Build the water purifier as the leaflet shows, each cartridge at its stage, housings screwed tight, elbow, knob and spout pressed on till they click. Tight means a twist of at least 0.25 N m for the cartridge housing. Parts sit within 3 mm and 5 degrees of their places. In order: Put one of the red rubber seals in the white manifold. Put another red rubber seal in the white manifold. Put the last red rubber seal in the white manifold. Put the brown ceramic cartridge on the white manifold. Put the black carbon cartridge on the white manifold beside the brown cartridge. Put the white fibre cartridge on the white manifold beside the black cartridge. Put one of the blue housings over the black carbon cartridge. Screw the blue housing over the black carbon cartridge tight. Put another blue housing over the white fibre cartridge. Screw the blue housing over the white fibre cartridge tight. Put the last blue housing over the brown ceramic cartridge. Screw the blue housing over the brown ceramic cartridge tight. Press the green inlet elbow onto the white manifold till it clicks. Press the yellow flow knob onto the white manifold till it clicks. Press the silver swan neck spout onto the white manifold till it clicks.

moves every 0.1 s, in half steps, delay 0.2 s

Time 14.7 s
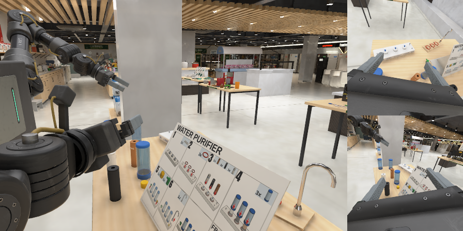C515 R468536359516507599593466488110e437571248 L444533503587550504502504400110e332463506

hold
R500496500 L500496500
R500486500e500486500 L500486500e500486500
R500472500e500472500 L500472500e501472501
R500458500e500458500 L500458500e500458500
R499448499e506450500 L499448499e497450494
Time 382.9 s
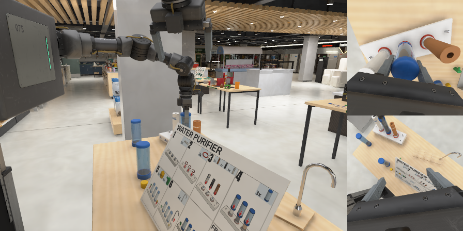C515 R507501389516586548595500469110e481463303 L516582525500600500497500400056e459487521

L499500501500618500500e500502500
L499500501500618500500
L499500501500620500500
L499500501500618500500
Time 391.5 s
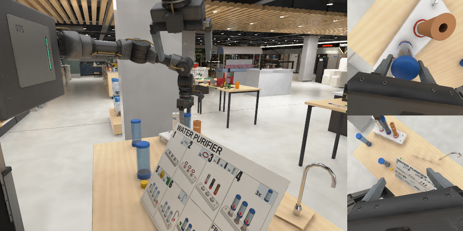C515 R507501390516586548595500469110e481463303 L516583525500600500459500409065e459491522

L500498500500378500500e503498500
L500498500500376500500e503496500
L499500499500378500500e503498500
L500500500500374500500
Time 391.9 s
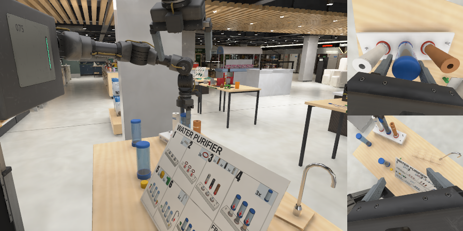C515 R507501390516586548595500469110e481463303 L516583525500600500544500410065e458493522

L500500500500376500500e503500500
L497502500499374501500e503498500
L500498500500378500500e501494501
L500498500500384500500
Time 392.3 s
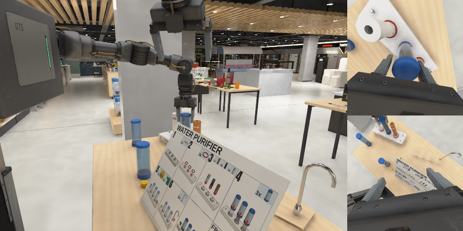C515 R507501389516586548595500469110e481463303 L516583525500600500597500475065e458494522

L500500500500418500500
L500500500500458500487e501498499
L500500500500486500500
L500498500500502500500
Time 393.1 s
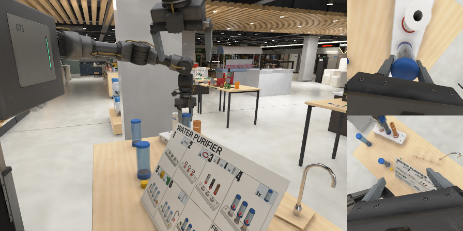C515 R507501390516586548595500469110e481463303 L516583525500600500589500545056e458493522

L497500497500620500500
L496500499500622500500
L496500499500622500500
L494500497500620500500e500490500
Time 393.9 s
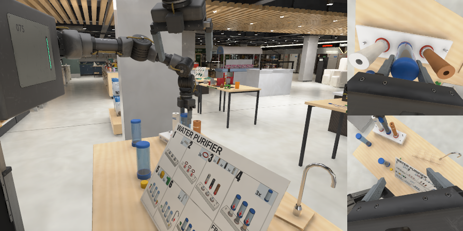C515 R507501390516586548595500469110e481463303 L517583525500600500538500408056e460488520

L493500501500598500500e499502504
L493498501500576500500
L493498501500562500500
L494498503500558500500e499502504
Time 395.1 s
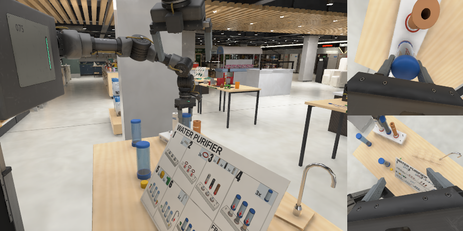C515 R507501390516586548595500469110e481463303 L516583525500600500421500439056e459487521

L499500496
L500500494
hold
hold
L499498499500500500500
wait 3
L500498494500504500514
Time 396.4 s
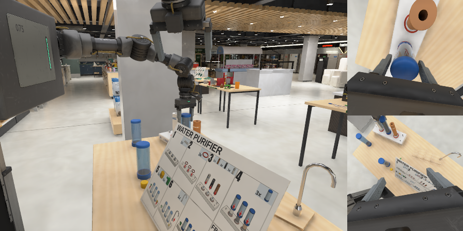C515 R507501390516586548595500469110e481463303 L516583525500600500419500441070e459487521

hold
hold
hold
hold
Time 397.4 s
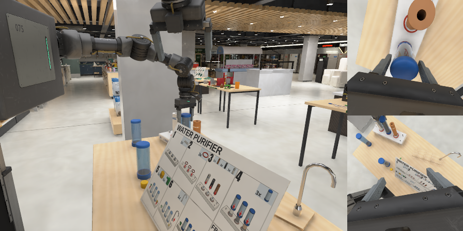C515 R507501390516586548595500469110e481463303 L516583525500600500418500442070e459487521

L500492500
L500482500
L499466501
L496454504500498500500
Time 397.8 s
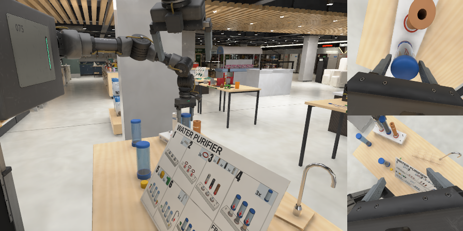C515 R507501390516586548595500469110e481463303 L516582525500600500418500442070e459487521

L487446516500490500500
L476444530500480500505
L460452545500468500500
L442464555500458500503
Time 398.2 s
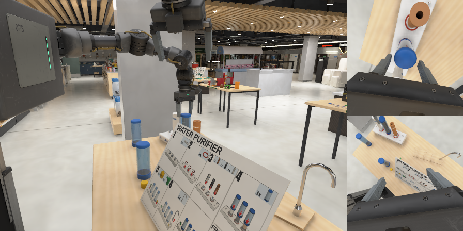C515 R507501389516586548595500469110e481463303 L514573527500600500421500439070e457481524

L421482554499448501500
L407496542499444501500
L391510524500440500500
L384518505500440500500
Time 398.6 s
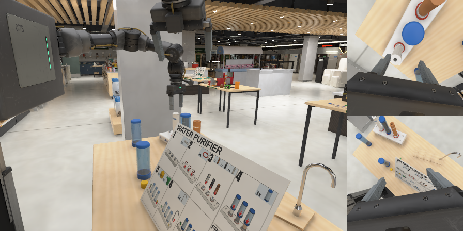C515 R507501390516586548595500469110e481463303 L501567537500600500444500417073e446476536

L378524494500438500500
L376526488499438501503e399520555
L378526486499440501500e404520545
L381526486499442501504e405518538
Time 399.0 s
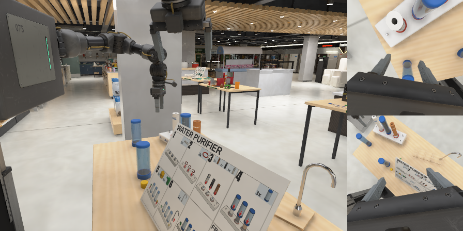C515 R507501390516586548595500469110e481463303 L478570538501600500484501401073e425480552

L393524488499448501500
L411520490499456501500
L436514493499468501500
L459510496499478501500
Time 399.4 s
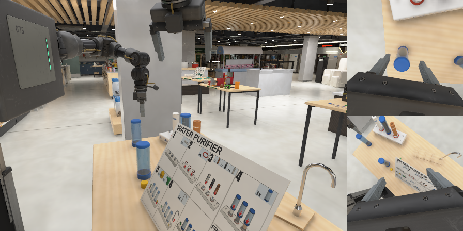C515 R507501390516586548595500469110e481464303 L455575536501600500522500402077e406484560

L480506497
hold
hold
hold
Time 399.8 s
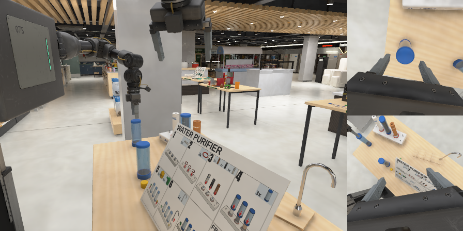C515 R507501390516586548595500469110e481464303 L447577535500600500535499406077e398486561

hold
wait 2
L500510500
L500524500
L501544501
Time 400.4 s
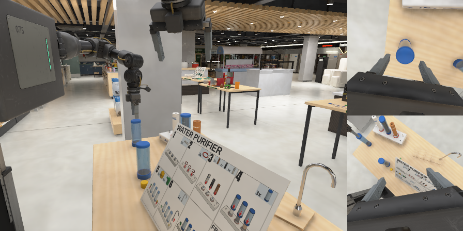C515 R507501390516586548595500469110e481464303 L447577535500600499535499406077e398486561

L503558503503500500500
L501562501
L501552501
L500536500
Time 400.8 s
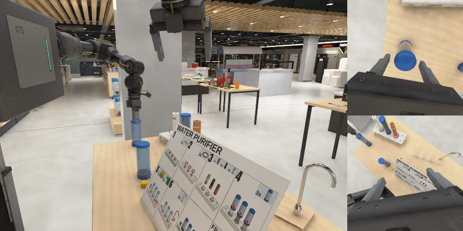C515 R507501390516586548595500469110e481464303 L448587535500600500535501406077e401488561

L500518500
L499506499
hold
hold
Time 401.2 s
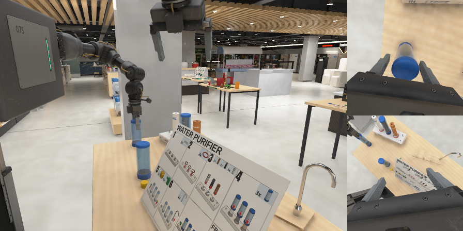C515 R507501390516586548595500469110e481464303 L448593535500600501534501406077e403491560

L500500500500498500463
hold
hold
hold
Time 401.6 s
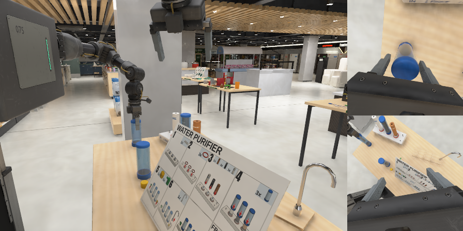C515 R507501390516586548595500469110e481464303 L448594535500600501535501406067e403491560

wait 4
L500492500e500492500
L501482499e499486501
L507462501500494500500
L513446501500488500500
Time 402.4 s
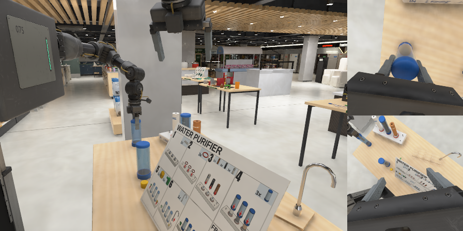C515 R507501390516586548595500469110e481463303 L448593535500600501535501406055e403491560

L523422503500476500500
L533406504500466500500
L545394506500456500500
L554390506500450500500e527444490
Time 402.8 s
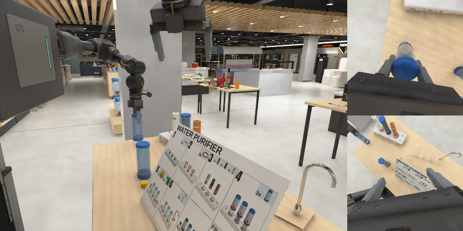C515 R507501390516586548595500469110e481463303 L450583536500600500543500410055e402487561

L558388507499446501500e537420483
L558388510501444501500e540412477
L564398510501444501500e547416470
L571416511501444501500e555432465
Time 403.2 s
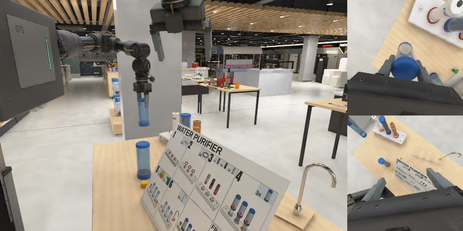C515 R507501390516586548595500469110e481463303 L460561537500600500571500429055e406476559

L586438513500444500500e569442456
L599460514500444500500e581454448
L609482519500444500500e593474441
L610500520501446499500
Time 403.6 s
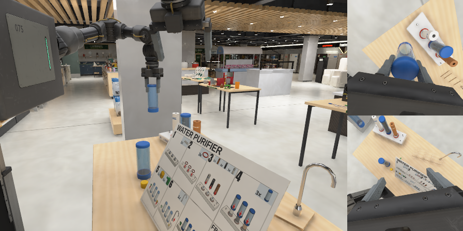C515 R507501389516586548595500469110e481463303 L474544539499600500593500462055e417462552

L598512516501452499500
L576518511501462499500
L548520509501472499500
L525518506501482499500
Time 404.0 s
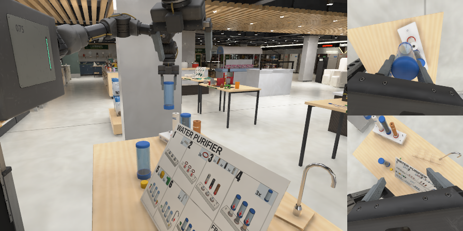C515 R507501390516586548595500469110e481463303 L496542543499600499600501499055e436460540

L508512503
L503504500500498500500
L500500500
hold
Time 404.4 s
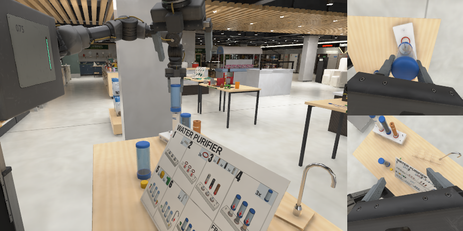C515 R507501390516586548595500469110e481463303 L503546544500600500599500514055e444463535

hold
hold
hold
L499506501
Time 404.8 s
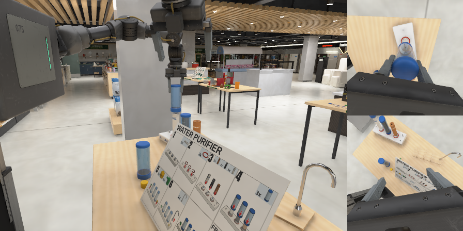C515 R507501390516586548595500469110e481463303 L503546544499600500599501514055e444464534

L500516500
L501540501
L501564501
L500590503
L501604501
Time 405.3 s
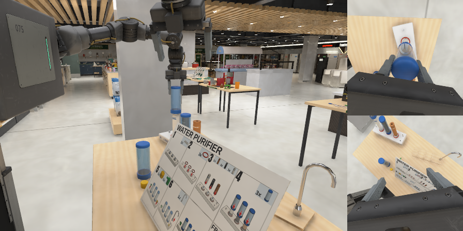C515 R507501390516586548595500469110e481463303 L503550545499600500599501514055e445466535

L500602500
L500588500
L499566499
L499540499
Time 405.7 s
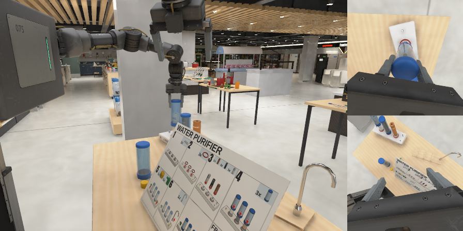C515 R507501390516586548595500469110e481463303 L504569545499600500599501514055e447478535

L499520499
L499512499
hold
L500500500
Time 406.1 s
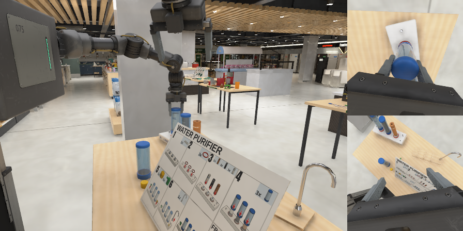C515 R507501390516586548595500469110e481463303 L503580545499600500599501514055e448484535

hold
hold
L500500500500546500506e500502500
L500500500500590500500e500506503
L500500500500616500500
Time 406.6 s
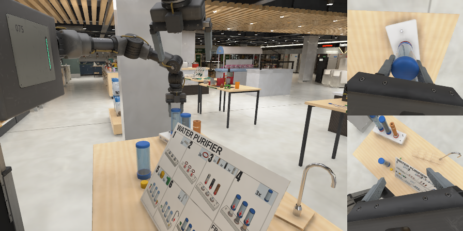C515 R507501390516586548595500469110e481463303 L503580545499600500599501512055e448485535

L500500500500616500500e499502499
L500500500500618500500e499506501
L500500500500616500500
L500500500499618501500e506498497
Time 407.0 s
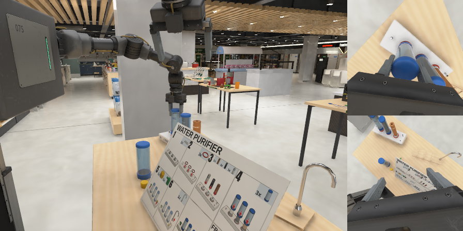C515 R507501389516586548595500469110e481463303 L503580545500600500578500438055e448485535

L500500500499616501500e504502499
L500500500499616501500
L500500500500616500500e499498499
L499500501500618500500e499502501
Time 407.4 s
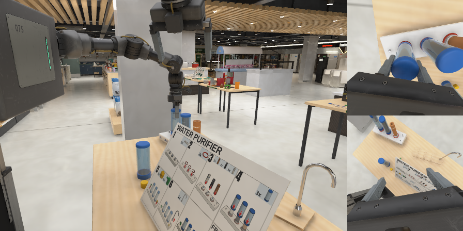C515 R507501389516586548595500469110e481463303 L503580545500600500508500400055e448486535

L499500501499616501500e503506500
L499500501499618501500
L499500501499618501500e503498497
L499500501499618501500
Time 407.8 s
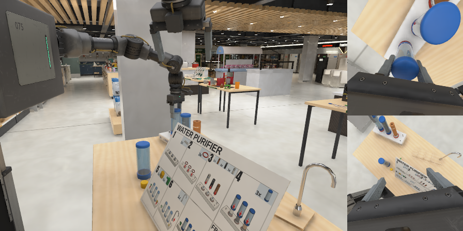C515 R507501389516586548595500469110e481463303 L503581545500600500432500426055e448485535

L499500501499610501500
L500500503499570501500
L500500503499530501500
hold
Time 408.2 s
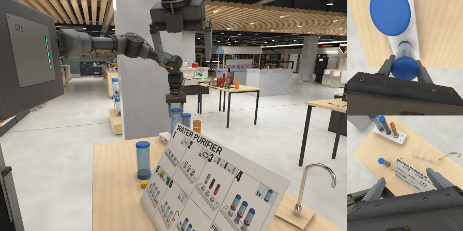C515 R507501389516586548595500469110e481463303 L503581545500600500400500495055e448484534

hold
L500500503499498501514
L499500504499490501511
L499500504500448500500
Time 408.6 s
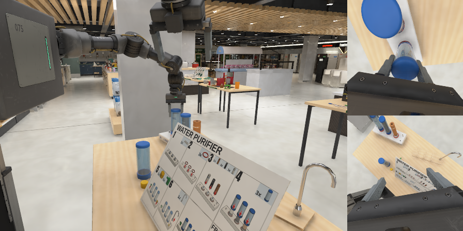C515 R507501389516586548595500469110e481463303 L503581545500600500400500501055e448483534

L499502504499404501500
L499502501499382501500
L499500499501376501500
L499498499501374501500
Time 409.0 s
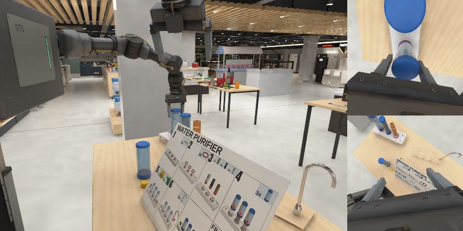C515 R507501390516586548595500469110e481463303 L503581546500600500409500458066e448485535

L500498497500376500500
L500500500500374500500
L500500500500376500500e499512501
L499500501503376500500
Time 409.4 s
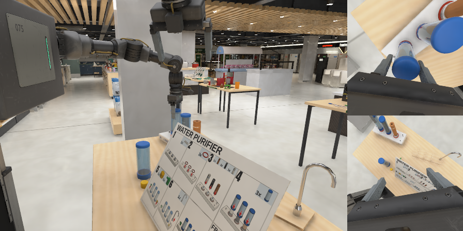C515 R507501389516586548595500469110e481463303 L503581545500600500474500403066e447489535

L499500499503376500500e499500501
L499500499500376500500e499496501
L501498499500378500500
L499500501500374500500e499504501
